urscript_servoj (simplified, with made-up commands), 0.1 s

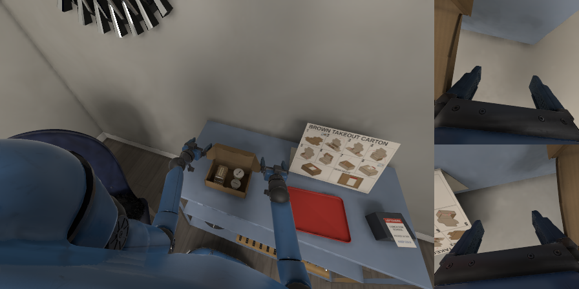R joints -16 1 87 -14 -18 19, 632 -80 960, 93 18 -33, -17 98 5, 93. L joints 19 0 89 53 -31 -55, 621 306 962, 94 -11 -34, 10 99 -5, 94. Torso joints 782. Base. Head 20 52. Camera 101 26 1701, 58 21 -79, 34 -94 0
right: servoj([-0.2710, 0.0140, 1.5221, -0.2522, -0.3160, 0.3247])
right: rq_move(3)
left: servoj([0.3348, -0.0063, 1.5509, 0.9179, -0.5437, -0.9515])
left: rq_move(1)
set_torso([0.782])
set_base([0.000, 0.000, 0.0000])
set_head([0.3519, 0.9085])

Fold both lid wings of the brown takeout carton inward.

right: servoj([-0.3185, 0.0064, 1.5342, -0.3929, -0.3357, 0.4753])
right: rq_move(1)
left: servoj([0.2958, -0.0380, 1.5900, 0.8634, -0.5155, -0.8849])
left: rq_move(0)
set_base([0.000, 0.000, 0.0002])
set_head([0.3529, 0.9084])
